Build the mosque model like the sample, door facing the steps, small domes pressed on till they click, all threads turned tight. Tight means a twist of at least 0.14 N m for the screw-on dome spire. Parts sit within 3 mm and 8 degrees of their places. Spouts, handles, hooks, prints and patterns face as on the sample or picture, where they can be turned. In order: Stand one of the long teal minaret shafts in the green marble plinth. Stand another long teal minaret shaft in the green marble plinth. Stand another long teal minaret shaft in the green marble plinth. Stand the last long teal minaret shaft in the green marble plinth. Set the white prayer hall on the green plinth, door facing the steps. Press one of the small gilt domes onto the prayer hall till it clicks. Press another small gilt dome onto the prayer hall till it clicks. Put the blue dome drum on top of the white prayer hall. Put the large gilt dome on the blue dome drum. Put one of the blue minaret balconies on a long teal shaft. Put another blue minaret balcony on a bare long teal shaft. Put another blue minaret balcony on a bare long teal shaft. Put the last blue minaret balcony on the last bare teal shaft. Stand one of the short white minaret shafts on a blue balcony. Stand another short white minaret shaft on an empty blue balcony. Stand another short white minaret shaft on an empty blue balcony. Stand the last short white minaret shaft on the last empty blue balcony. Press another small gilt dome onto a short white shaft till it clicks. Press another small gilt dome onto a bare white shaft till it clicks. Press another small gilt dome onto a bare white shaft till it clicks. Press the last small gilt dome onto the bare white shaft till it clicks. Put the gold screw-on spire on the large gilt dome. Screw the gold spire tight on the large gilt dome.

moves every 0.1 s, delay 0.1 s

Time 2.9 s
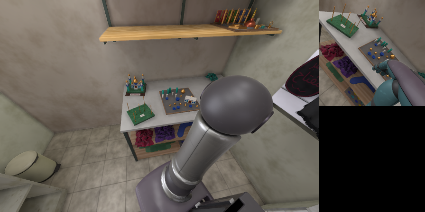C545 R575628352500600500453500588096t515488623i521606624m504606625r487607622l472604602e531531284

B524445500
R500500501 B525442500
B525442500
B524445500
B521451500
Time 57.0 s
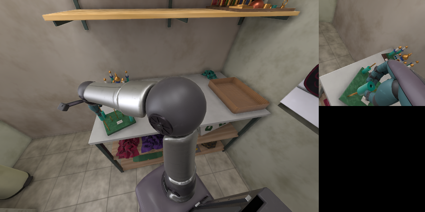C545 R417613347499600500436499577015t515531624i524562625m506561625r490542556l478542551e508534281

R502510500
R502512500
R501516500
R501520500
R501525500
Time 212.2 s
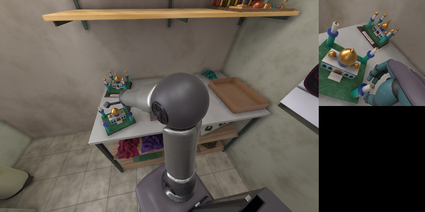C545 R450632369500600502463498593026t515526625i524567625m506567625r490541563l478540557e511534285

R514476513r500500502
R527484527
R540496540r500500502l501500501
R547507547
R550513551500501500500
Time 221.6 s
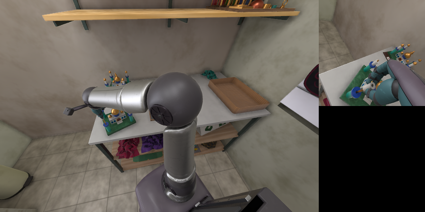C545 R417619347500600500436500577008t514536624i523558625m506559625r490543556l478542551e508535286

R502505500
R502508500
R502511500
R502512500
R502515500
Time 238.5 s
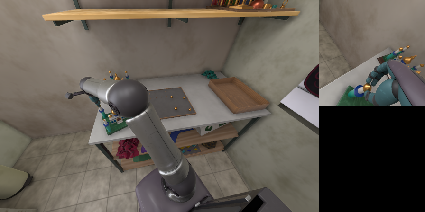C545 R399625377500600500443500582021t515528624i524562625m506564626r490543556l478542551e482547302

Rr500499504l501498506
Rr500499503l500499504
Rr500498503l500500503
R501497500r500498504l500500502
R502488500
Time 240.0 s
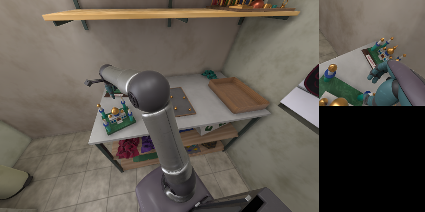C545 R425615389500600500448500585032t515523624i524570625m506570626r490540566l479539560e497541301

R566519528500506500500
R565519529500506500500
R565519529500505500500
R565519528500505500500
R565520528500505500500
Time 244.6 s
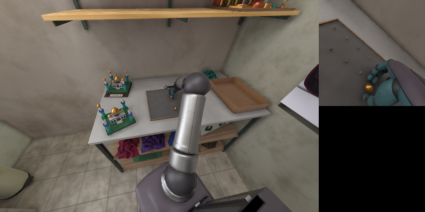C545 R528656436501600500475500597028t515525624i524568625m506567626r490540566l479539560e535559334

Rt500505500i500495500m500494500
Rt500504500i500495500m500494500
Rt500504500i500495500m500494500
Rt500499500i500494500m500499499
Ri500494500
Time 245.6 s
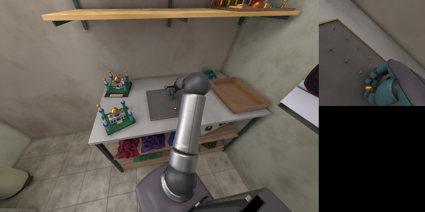C545 R528656436501600500475500597014t515530624i524558625m506559625r490540564l479539559e535559334

R498482498t501509498i499495499m500495499r500500497l501501497
R487472494t501510498i499494498m500494498r500500497
R471468488500499500500r500500497l500500498
R453470481500498500500i499495498r500500497l500500498
R442474477500497500500t501511497m499494497l500500498
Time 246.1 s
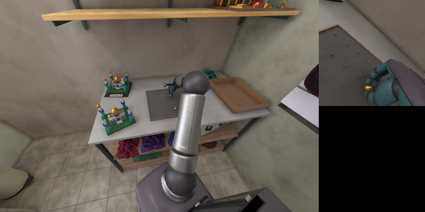C545 R523648434500600500474500597013t515531625i524558625m507559626r490540560l479540555e530554329

R436476474500496500500r500501498l500501498
R434478473500496500500l500501498
R434479473500496500500r499501498
R433480473500496500500t501512496l500501499
R434480473500496500500m500493497r499501499l500501499
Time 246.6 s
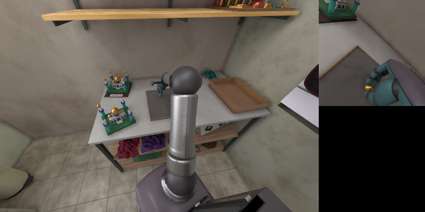C545 R500640425501600500470500595013t515531625i524558625m506559625r490541557l479541552e520548322

R433480473500495500500r500502499
R434479473500495501500t501512497
R433479473500495501500
R434480473500496501500i499494498
R433480474500496500500
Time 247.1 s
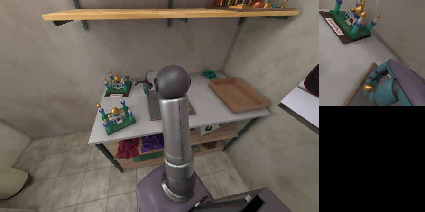C545 R471632414500600500463500593012t515531624i524558625m506559626r490543556l478542551e507543312

R434480474500496500500t501513496m499492496
R434480474500496500500
R437480475500496500500
R442482476500497500500
R451487480
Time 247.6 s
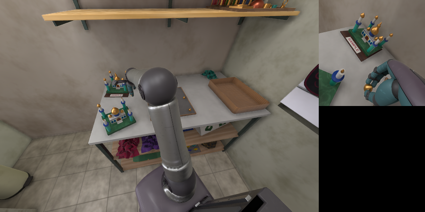C545 R447625405500600500459500591012t515531624i524558625m506559625r490543556l478542551e500542307

R462492484
R474497489
hold
R495499497
hold
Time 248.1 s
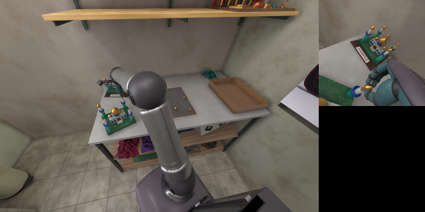C545 R432622399500600500457500590012t515531624i524558625m506559625r490543556l478542551e494543305

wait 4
R502499500
R503499500
hold
hold
hold
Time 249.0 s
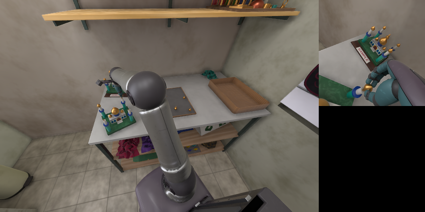C545 R432622399500600500457500590012t515531624i524558625m506559625r490543556l478542551e494543305

hold
R501500500
R500502500
R500503499m500491495
R500505499
R501505499
R501506500
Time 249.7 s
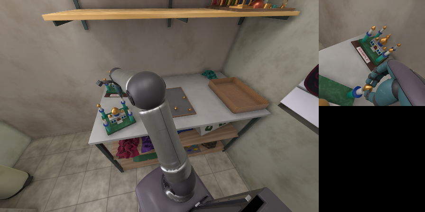C545 R431623399500600500457500590012t515531624i524558625m506559625r490543556l478542551e493544305

R501506500
R501506500
R501505499
hold
hold
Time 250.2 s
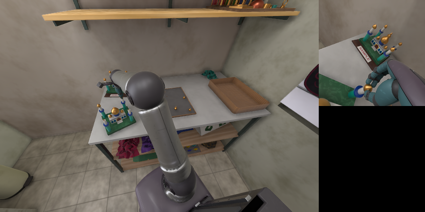C545 R431625399500600500457500590012t515531624i524558625m506558625r490543556l478542551e493544306

R502500500
hold
hold
Rt500515496m500491496
R501501500t500519494i498492497m500489495
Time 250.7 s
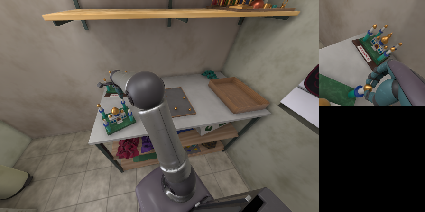C545 R431625399500600500457500590012t515531624i524558625m506558625r490543556l478542551e493544306

R501504500t501520493
R501507499m499488494
R501509499
R501511500
R502512500
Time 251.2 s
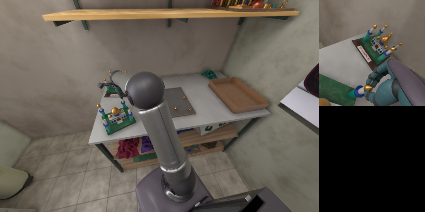C545 R431626399500600500457500590012t514531624i523557625m505558624r490543556l478542551e492544306

R502513500
Rt503521493i499492497m500491497
hold
R502510500
R502507500
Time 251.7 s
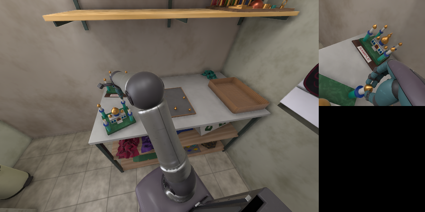C545 R431626399500600501457499590012t515530624i524556625m506558625r490543556l478542551e492544307

R502503500
R502500500
R502498500
R502496500
hold
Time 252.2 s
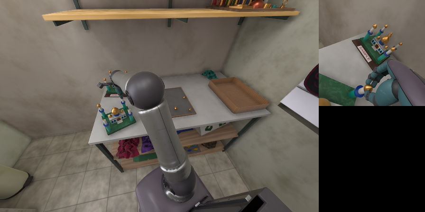C545 R431626399500600500457500590011t515531624i524557625m506558625r490543556l478542551e492544306

R501496500
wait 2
Rt501515496i499494498m500493497
Rt500505499i500498499m500497499
Rt500499500i500501500m500501500
Rt500497500i500504500m500504500
Rt500495499i500506500m500506500
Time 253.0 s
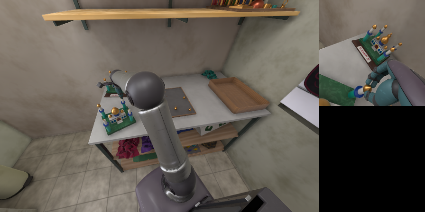C545 R431625399500600500457500590014t515529624i524557625m506559625r490543556l478542551e493544305

Rt500491500i500512501m500511500r500500503l500499504
Rt500495500r500499504l500499503
R502500499r500498507l501498506
Rt500501500r500499504l500499503
Ri500501500r500501503l500500503
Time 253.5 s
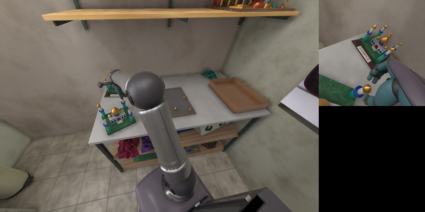C545 R431625399500600500457500590032t515523624i524569626m506569625r490541561l478540556e493544306

R502498499m501501500r500500502l500500502
R505489499
R511480499
R529480499r500499502l501500501
R548489499500502500500
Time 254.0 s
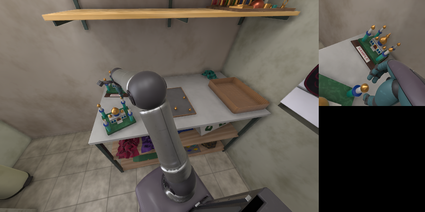C545 R434621399500600500457500590032t515523624i524570626m507570625r490541565l478539559e495542304

R564501498500503500500
R571510498500505500500
R573514498500505500500
R574516498500506500500
R575516498500506500500
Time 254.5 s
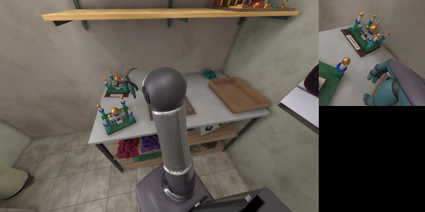C545 R458623398500600500462500592032t515523624i524570626m507570625r490540566l479540559e504539300

R575517498500506500500
R575517498500506500500
R574517497500506500500
R574517497500507500500
R574517497500507500500
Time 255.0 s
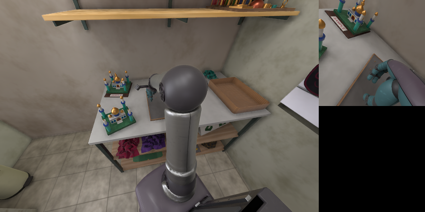C545 R487630398500600500470500595032t515523624i524570626m507570625r490540566l479540559e514536297

R574516498500506500500
R575517498500506500500
R575516498500506500500
R575517497500506500500
R574516497500506500500
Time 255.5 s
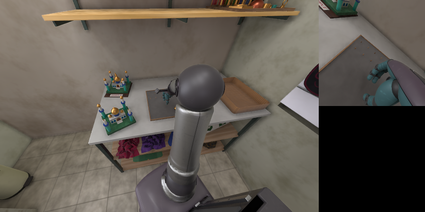C545 R519637398500600500479500598032t515523624i524570626m507570625r490540566l479540559e524536298

R574517497500506500500
R573517498500506500500
R573516498500506499500
R568516498500505499500
R561515497500504499500
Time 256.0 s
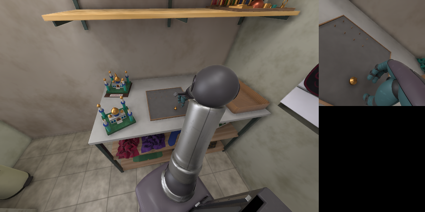C545 R545644397500600500486500599032t515523624i524570626m507570625r490540566l479540559e533539302

R548514498
R536513498
R521509499
R511505499
hold
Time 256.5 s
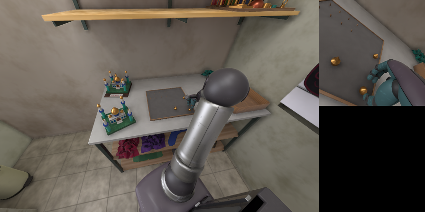C545 R562649397500600500489500599032t515523624i524570626m507570625r490540566l479540559e543542306

hold
R500499499
hold
hold
hold
R498499499
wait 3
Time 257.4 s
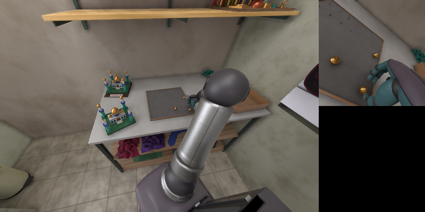C545 R562649397500600500489500599032t515523624i524570626m507570625r490540566l479540559e543542306

hold
R500505498
R500510498500501501500
R500515498
R500516499
R500515499
R500512499
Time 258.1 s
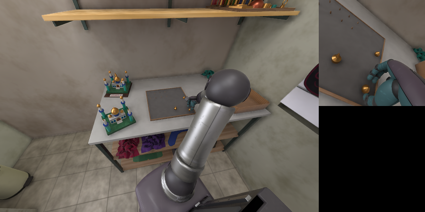C545 R562654396500600500490500599032t515523624i524570626m507570625r490540566l479540559e546544308

hold
hold
hold
hold
Rt500505500i500494500m500495500
hold
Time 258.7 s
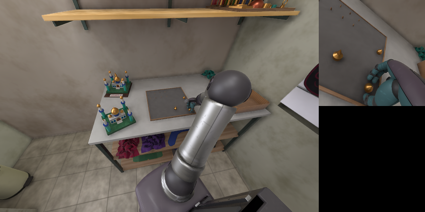C545 R562656396499600500490500599031t515523624i524570626m507570625r490540566l479540559e547545308

Ri500494500m500495500
Rt500504500i500494500m500495500
Rt500504500i500494500m500495500
Ri500494500m500494500
Rt500504500i500494500m500494500
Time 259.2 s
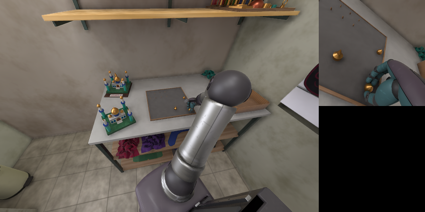C545 R562656396500600500490500599016t515530624i524560626m507562626r490540566l479540559e547545308

Rt500502499i499498499m500499499
Rt501508498i499497498m499498498r500500499l500500499
Rt501513496i498496498m499496497r500500497l500500497
R500498499t501514496i499494498m499495498
R499488500i499493498m500494498r500500497
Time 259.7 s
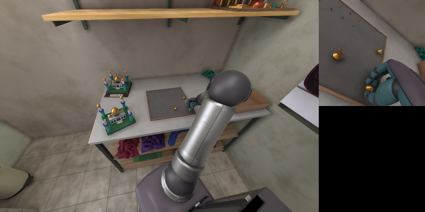C545 R562656396500600500490500599013t515532624i524558626m506561625r490540564l479540557e547545308

R495476500r500500497l501501498
R479467502500499500500l501501498
R460464503500498500500r500500497l501501498
R443469503500496500500r500500497l500500498
R433475503500494500500
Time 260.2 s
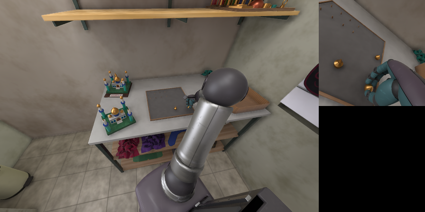C545 R557648397500600500489500599012t515532624i524558625m506560625r490540560l479541554e540541305

R428480501500493500500r500501497l500500498
R427482498500493500500
R426482495500493500500
R426483493500493500500r499501499l500501499
R427483490500493500500
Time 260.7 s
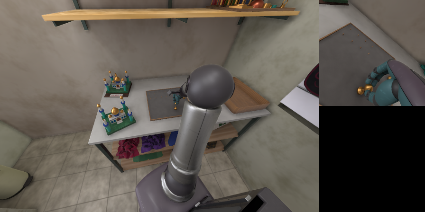C545 R529639398500600500481500598012t515532624i524558625m506560625r491541557l479541552e528537300

R428483488500492500500
R428482484500492501500r500502499
R429483482500492501500
R429482479500493500500
R430483476500493500500
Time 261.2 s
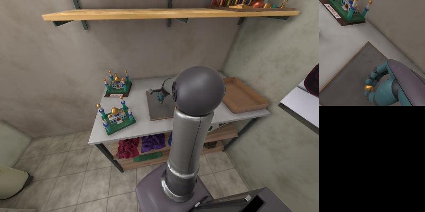C545 R498632392500600500469500595012t515532624i524558625m506560625r490543556l478542551e519535291

R431482473500493500500
R433483471500493501500
R434483469500493501500
R436484467500493501500
R441484467500494500500
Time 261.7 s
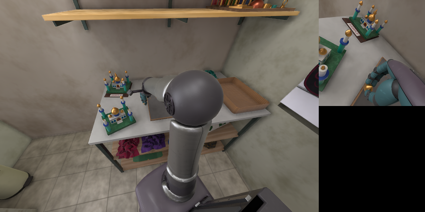C545 R473626383500600500461500592012t515532624i524558625m506560625r490543556l478542551e516534286

R448487468500495500500
R458492473
R469496479
R481499487
R491499493
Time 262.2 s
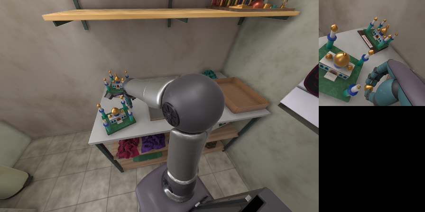C545 R452622371500600500456500590012t515532624i524558625m506560625r490543556l478542551e515533283

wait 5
R502500500
hold
hold
R502500500
hold
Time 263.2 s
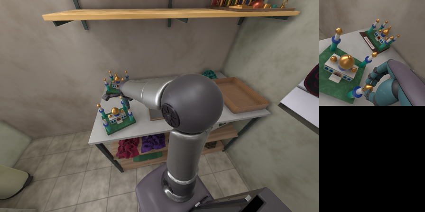C545 R450622370500600500456500590012t515532624i524558625m506560625r490543556l478542551e515533283

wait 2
R500501499
R500503499
R500505499
R501505499
R501506499
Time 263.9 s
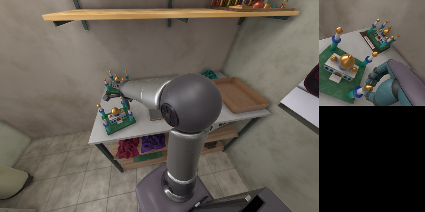C545 R450623370500600500456500590012t515532624i524558625m506560625r490543556l478542551e514534283

R501506499
R501506499
R501505500
hold
hold
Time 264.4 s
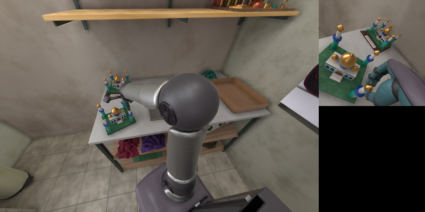C545 R450625369500600500456500590012t515532624i524557625m506560625r490543556l478542551e514534284

hold
Rt502518494i498491496m499492496
R502501500t502519494m499491496
R502504500t502520494i498490497
R502507500t502520493m500491496
R502509500
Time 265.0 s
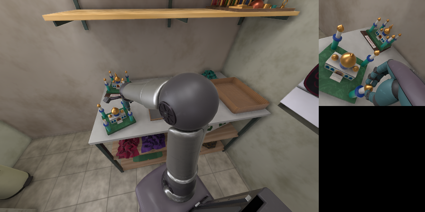C545 R450626369500600500456500590011t515532624i524557625m506560625r490543556l478542551e513534284

R502512500
R502512500
R502513500
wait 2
R502510500
R502507500
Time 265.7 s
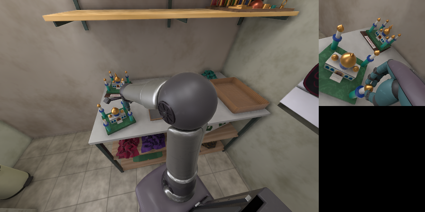C545 R450626370499600501456499590012t515531624i524556625m506559624r490543556l478542551e513534285

R502504500
R502501500
R502498500
R502496500
hold
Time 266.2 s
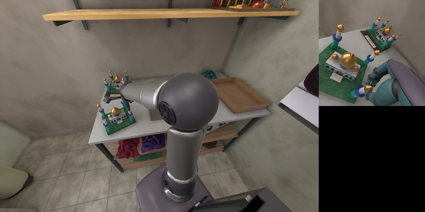C545 R450626369500600500456500590011t515532624i525557626m506560625r490543556l478542551e514534284

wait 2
Rt501514496i498492497m500492497
Rt500505499i499497499m500497499
Rt500499500i500501500m500501500
Rt500497500i500503500m500504500
Rt500496500i500505500m500506500
Rt500490500i500514499m500509500r500498504l500499501
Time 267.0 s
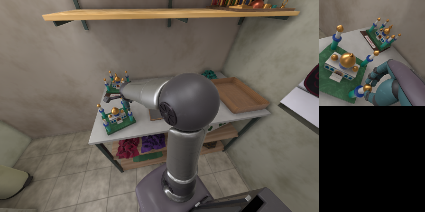C545 R450625370500600500456500590017t515529624i525559626m507563625r490543556l478542551e514534284

Rt500494500i499511500l501498505
Rt500497500r500498507l500499504
Rm500502500r500500504l500499503
Rr500500502l500500502
R501498500r500500502
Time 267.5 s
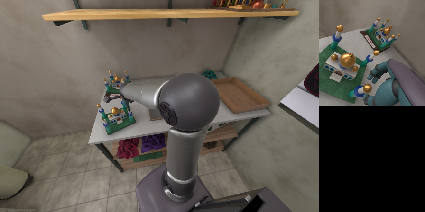C545 R450625369500600500456500590032t515523624i524570626m506570625r490541562l478540556e514534284

R505491502l500500502
R511485506r500500502
R525488515501501500500r500500502l500500502
R539497524500503500500
R551506532500504500500
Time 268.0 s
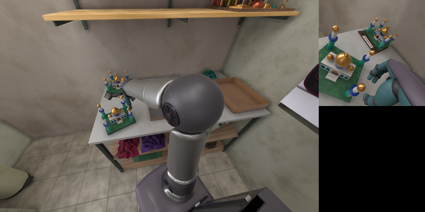C545 R456622373500600500456500590032t515523624i524570626m507570625r490541565l478540558e515533283

R558511535500506500500r500499501l501500501
R560514537500506500500
R561515537500507500500l501499501
R561515537500507500500
R561515536501507500500
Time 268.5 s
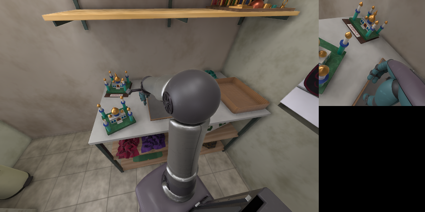C545 R479627388500600499464501593032t515523624i524570626m507570625r490540566l479539560e516534289

R561515536501507500500
R561516535501507500500
R561515536500507500500
R561515535500507500500
R561515535500507500500
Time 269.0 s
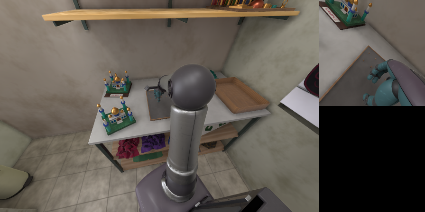C545 R500633401500600500472500596032t515523624i524570626m507570625r490540566l479539560e519536298

R561515535501507500500
R561515535501507500500
R561515534501507500500
R562515534500507500500
R562516534500507500500
